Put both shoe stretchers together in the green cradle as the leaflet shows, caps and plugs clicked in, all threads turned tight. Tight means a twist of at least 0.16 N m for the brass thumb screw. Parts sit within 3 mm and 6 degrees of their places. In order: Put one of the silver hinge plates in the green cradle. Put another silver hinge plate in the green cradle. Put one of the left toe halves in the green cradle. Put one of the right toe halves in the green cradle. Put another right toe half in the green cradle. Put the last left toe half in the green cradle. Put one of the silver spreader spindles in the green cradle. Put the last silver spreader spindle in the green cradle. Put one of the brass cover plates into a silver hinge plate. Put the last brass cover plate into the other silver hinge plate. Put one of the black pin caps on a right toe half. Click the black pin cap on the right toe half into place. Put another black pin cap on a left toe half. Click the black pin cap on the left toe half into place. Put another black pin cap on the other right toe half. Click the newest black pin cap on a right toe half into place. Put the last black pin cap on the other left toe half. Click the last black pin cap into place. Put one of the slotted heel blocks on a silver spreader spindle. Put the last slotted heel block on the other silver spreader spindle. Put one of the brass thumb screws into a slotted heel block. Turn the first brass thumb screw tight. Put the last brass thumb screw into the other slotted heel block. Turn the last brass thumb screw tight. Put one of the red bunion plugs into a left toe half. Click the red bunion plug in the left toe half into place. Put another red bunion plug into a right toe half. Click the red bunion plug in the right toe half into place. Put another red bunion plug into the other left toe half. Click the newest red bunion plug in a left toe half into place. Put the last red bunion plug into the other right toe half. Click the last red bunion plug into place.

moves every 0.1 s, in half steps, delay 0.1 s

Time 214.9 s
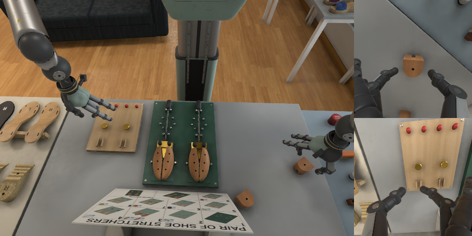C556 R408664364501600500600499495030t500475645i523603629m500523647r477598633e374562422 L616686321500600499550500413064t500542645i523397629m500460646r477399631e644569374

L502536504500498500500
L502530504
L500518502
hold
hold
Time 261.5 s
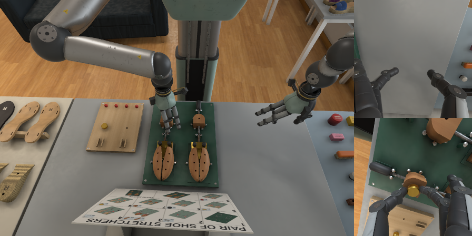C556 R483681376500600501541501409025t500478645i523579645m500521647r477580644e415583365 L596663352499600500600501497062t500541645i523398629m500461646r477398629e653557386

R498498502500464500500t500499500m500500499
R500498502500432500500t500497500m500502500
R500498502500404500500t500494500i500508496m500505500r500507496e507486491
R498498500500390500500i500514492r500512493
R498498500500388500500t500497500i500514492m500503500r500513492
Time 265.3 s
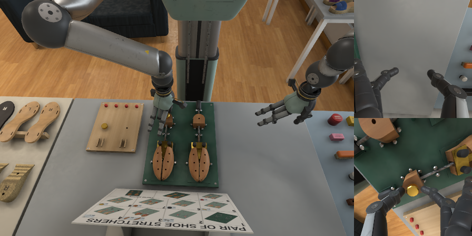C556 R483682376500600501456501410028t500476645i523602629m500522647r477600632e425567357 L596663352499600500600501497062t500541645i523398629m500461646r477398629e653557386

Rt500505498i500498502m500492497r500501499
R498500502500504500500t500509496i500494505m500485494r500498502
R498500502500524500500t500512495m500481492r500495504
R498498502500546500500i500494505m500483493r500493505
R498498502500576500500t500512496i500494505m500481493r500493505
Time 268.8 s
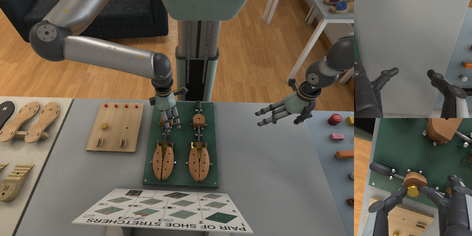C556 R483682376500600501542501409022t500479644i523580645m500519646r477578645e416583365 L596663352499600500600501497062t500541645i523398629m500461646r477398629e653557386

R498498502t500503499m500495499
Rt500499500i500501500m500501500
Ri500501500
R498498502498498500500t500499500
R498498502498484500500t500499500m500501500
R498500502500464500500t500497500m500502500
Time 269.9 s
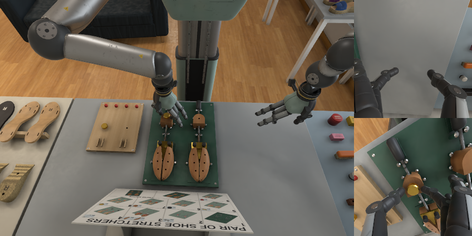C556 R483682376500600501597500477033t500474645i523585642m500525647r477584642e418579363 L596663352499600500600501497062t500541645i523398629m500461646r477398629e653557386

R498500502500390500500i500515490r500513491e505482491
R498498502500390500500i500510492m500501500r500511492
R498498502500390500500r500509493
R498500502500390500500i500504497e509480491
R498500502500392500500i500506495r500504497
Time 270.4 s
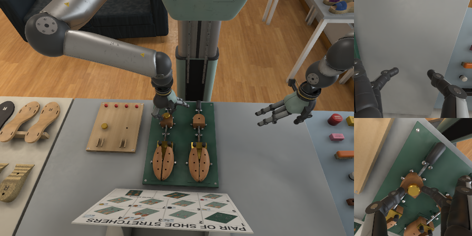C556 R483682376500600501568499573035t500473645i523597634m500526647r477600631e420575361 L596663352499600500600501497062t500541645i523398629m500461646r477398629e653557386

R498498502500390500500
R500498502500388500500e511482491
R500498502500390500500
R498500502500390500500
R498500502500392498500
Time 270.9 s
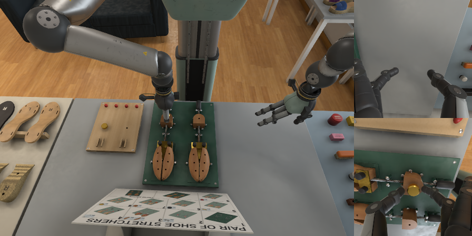C556 R483682376500600501470499596035t500473645i523602629m500526647r477602629e423570358 L596663352499600500600501497062t500541645i523398629m500461646r477398629e653557386

R498498500500388500500e496500500
R498498502500388500500
R498500502500390500500
R498500502500390500500e502500500
R498498502500390498500
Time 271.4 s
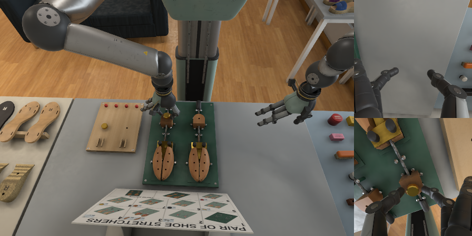C556 R483682376500600501402499521035t500473645i523602629m500526647r477602629e423570358 L596663352499600500600501497062t500541645i523398629m500461646r477398629e653557386

R498498502500390498500
R498498502500392500500e498502500
R498500502500392500500e493512505
R498500502500392500500
R498500502498414500500
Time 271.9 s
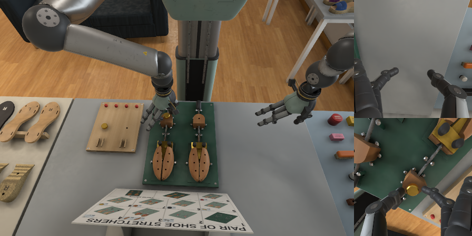C556 R483682376500600502432501427035t500473645i523602629m500526647r477602629e423570358 L596663352499600500600501497062t500541645i523398629m500461646r477398629e653557386

R500498502500438498500
R498498502500470500500
R496500502500492500500
R498500502
hold
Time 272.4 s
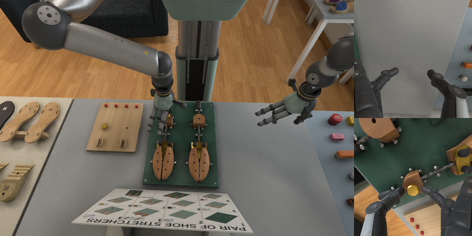C556 R483682376500600501456501410035t500473645i523602629m500526647r477602629e424568358 L596663352499600500600501497062t500541645i523398629m500461646r477398629e653557386

Rt500501500m500498500
Rt500505500m500495500
Rt500508500m500492500
Rt500510500m500490500
Rt500503499m500495498r500499501
Rt500505498i500497502m500489496r500495504
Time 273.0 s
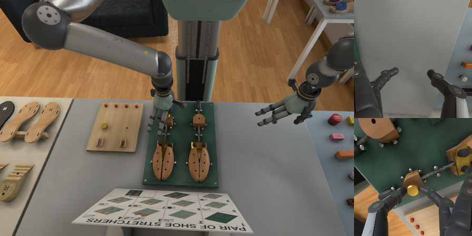C556 R483682376500600501455501410024t500478645i523602629m500520647r477602629e424568358 L596663352499600500600501497062t500541645i523398629m500461646r477398629e653557386

R498500500500504500500t500510495i500494505m500482492r500494505
R498500502500522500500t500511496i500494505r500494505
R498498502500546500500t500513496i500494505m500482493r500494505
R498498502500576500500t500512496i500494505r500494505
R498498502498598500500i500493505r500493505e491512505
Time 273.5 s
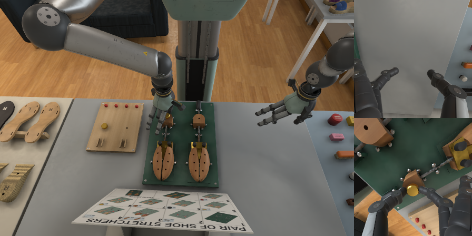C556 R483682376500600502434501425022t500479644i523595635m500519646r477595636e422570359 L596663352499600500600501497062t500541645i523398629m500461646r477398629e653557386

R498498502498606500500i500493505r500494504
R498498502500608500500
R498500502500608500500i500496502r500497502
R498500502500610500500i500499501r500496502e489516507
R499498504500610500500i500499501
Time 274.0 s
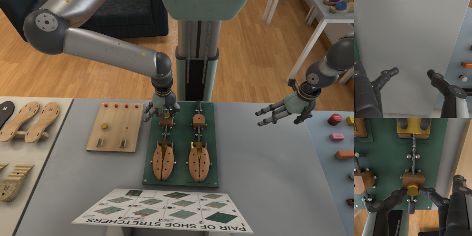C556 R483682376500600501401500516022t500479644i523587641m500519646r477588641e419575361 L596663352499600500600501497062t500541645i523398629m500461646r477398629e653557386

R498498502500610500500i500497501
R498500502500610500500i500499500r500497502e493514507
R498498502500610500500i500502499r500496502
R498498502500610500500
R498500502500608500500r500499500
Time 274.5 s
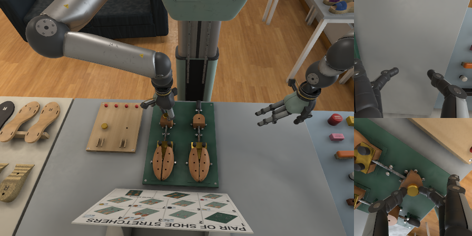C556 R483682376501600501464499593022t500479644i523584643m500519646r477582644e417580363 L596663352499600500600501497062t500541645i523398629m500461646r477398629e653558386

R498500502500610500500r500499500e497508504
R498498502500610500500r500498501
R498498502500608502500
R498498502500610500500
R498498502500608500500e502494498
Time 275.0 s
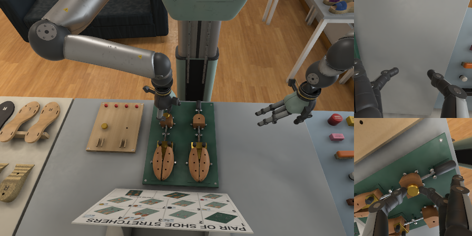C556 R483682376500600501562499578022t500479644i523588641m500519646r477579645e416583365 L596663352499600500600501497062t500541645i523398629m500461646r477398629e653557386

R498498502500608500500e505486493
R500498500500608500500
R498500502500610500500
R496500502500608500500e505490495
R498498502500610500500
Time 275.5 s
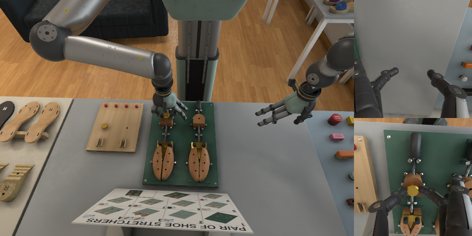C556 R483682376501600501599500486022t500479644i523588641m500519646r477579645e416582365 L596663352499600500600501497062t500541645i523398629m500461646r477398629e653557386

R498498502500610500500e500500500
R499498504500608500500
R498498502500584500500
R498498502500560500500
R498498502500532500500
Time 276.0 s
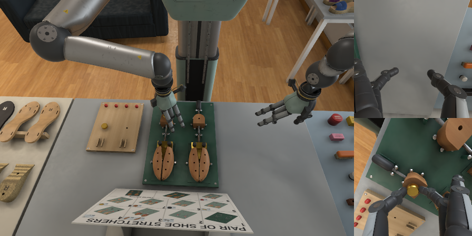C556 R483682376501600501550501413022t500479644i523588641m500519646r477579645e415584366 L596663352499600500600501497062t500541645i523398629m500461646r477398629e653557386

hold
hold
R498498502500500500500t500509497i500501499m500486495
Rt500503499i500501500m500495499
Rt500499500m500501500
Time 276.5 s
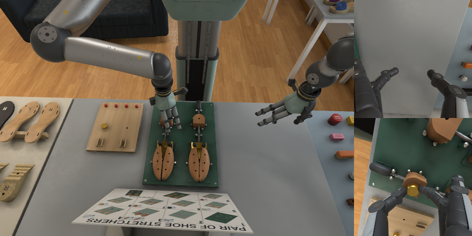C556 R483682376501600501541501409023t500479644i523586642m500519646r477579645e415584366 L596663352499600500600501497062t500541645i523398629m500461646r477398629e653557386

R498498502500496500500i500501499
R498498502500484500500t500499500
R498500502500464500500t500499500m500500499
R498500502500432500500t500497500m500502500e507488493
R500498502500404500500t500496500m500504500
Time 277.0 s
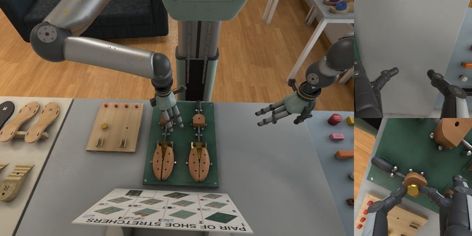C556 R483682376500600501566501425027t500476644i523587641m500522646r477579645e416583365 L596663352499600500600501497062t500541645i523398629m500461646r477398629e653557386

R500498502500392500500t500497500
R498498502500390500500i500504497r500507496e505484491
R498500502500390500500t500499500i500510493r500514492
R498500500500388498500t500499500i500512491m500501500r500517489
R498500502500390498500i500510492r500513491e505482493
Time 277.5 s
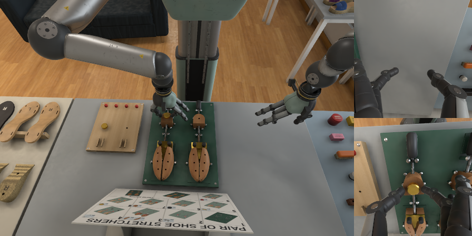C556 R483682376500600501598500520034t500473645i523595635m500525646r477590639e417579363 L596663352499600500600501497062t500541645i523398629m500461646r477398629e653557386

R498498502500392500500i500506495r500511492
R498498502498390500500i500504497r500508494
R500498502500388500500e507484491
R498498502500390500500i500501499
R498500502500392500500e509482491
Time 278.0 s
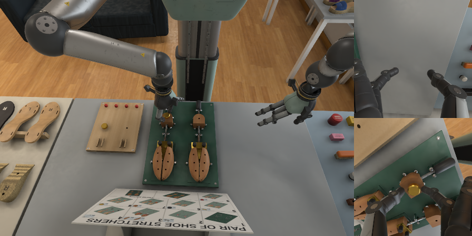C556 R483682376500600501532499595035t500473645i523602630m500525646r477602630e420575361 L596663352499600500600501497062t500541645i523398629m500461646r477398629e653557386

R498500502500388500500i500501499
R500498500500390500500
R500498502500390498500i500503497e511478493
R498498502500392498500
R498498502500390500500e506494497
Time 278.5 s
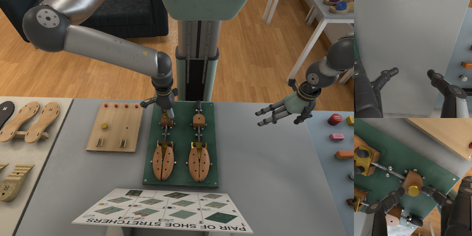C556 R483682376500600501434499575035t500473645i523601631m500525646r477602630e423569358 L596663352499600500600501497062t500541645i523398629m500461646r477398629e653557386

R498500502500390500500e494508503
R498500502500392498500
R498498502498392500500
R498498502498390500500e498502500
R498500502500390500500
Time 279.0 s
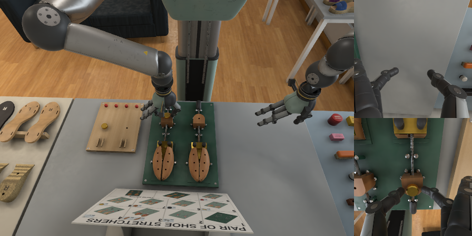C556 R483682376500600501402500480035t500473645i523600631m500525646r477602630e423570358 L596663352499600500600501497062t500541645i523398629m500461646r477398629e653557386

R498500502500388500500
R500498500500396500500
R498498502500416500500
R498500502500438500500
R498500502500466500500
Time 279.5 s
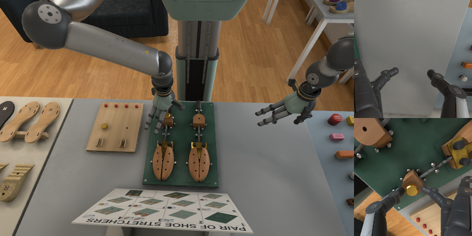C556 R483682376500600501452501412035t500473645i523600631m500525646r477602630e425567357 L596663352499600500600501497062t500541645i523398629m500461646r477398629e653557386

hold
hold
Rt500501500i500502498m500499500
R498500502t500504500m500495500
Rt500508500m500492500
Rt500511500m500490500
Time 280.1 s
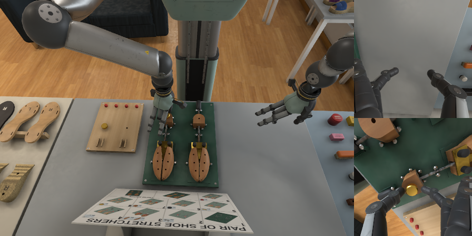C556 R483682376500600501456501410031t500475645i523600632m500523646r477602630e425567357 L596663352499600500600501497062t500541645i523398629m500461646r477398629e653557386

Rt500503500m500496499
R498500502500504500500t500506498i500500499m500490496r500498502
R498500502500524500500t500510496i500497503m500482493r500494505
R498500502500546498500t500511495i500494504m500482492r500492506
R498498502500574498500t500513496i500494504m500481493r500493506
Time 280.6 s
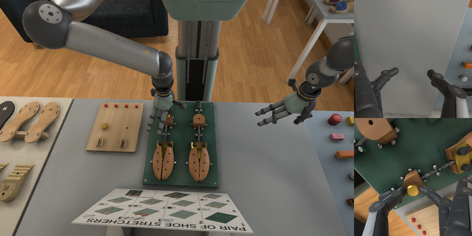C556 R483682376500600501445501417022t500479645i523597634m500519646r477599633e424568357 L596663352499600500600501497062t500541645i523398629m500461646r477398629e653557386

R498498502500596500500t500513496i500494504r500494505e493510505
R498498502500608500500i500493504r500493504
R498498502500610500500i500493504
R498500502500608500500i500493504r500497502
R498500502500608500500i500493504
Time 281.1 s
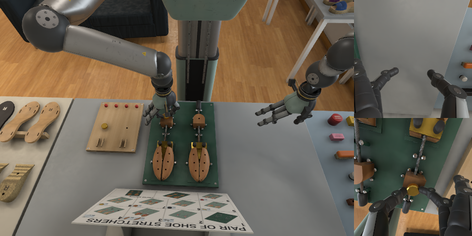C556 R483682376501600501400501495022t500479645i523586641m500519646r477586642e421573360 L596663352499600500600501497062t500541645i523398629m500461646r477398629e653557386

R498498502500610500500i500493504e493514507
R498498502500610500500
R498498502500610500500
R498500502500610500500
R498500502500608500500e497510504
